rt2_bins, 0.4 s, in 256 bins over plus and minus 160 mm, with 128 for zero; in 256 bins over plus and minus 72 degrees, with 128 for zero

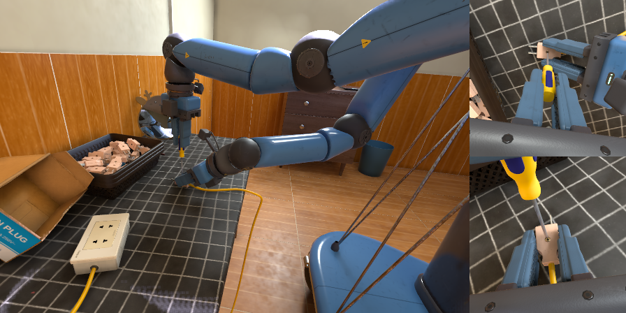R 664 -45 540, 78 -27 -57, -32 -95 1, 25. L 670 -47 655, 0 0 -100, -91 41 0, 15. Camera 450 513 879, 12 -91 -40, -99 -16 7

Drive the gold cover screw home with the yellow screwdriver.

0 128 128 128 128 128 128 254 128 128 121 128 128 172 254
